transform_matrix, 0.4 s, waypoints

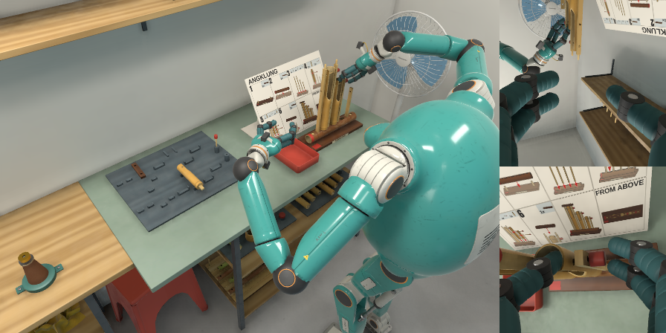R 488 -238 258, 60 19 -77, -4 -96 -27, 40, tips 0 -26 145, 12 31 147, -12 31 147. L 376 209 293, 38 -93 -1, 93 38 0, 44, tips 0 31 145, 12 -30 147, -12 -30 147. Base. Camera -304 874 961, 59 -46 -66, -63 -78 -2
right matrix: 0.796 -0.039 0.603 0.488 -0.193 -0.962 0.191 -0.238 0.573 -0.269 -0.774 0.258; gripper: 0.040; thumb: 0.000 -0.026 0.145; index: 0.012 0.031 0.147; middle: -0.012 0.031 0.147
left matrix: -0.003 0.926 0.378 0.376 0.009 0.378 -0.926 0.209 -1.000 0.000 -0.009 0.293; gripper: 0.044; thumb: 0.000 0.031 0.145; index: 0.012 -0.030 0.147; middle: -0.012 -0.030 0.147
base: 0.000 0.000 0.000

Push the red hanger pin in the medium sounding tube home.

right gripper: 0.034; thumb: 0.000 -0.025 0.145; index: 0.012 0.026 0.147; middle: -0.012 0.025 0.147
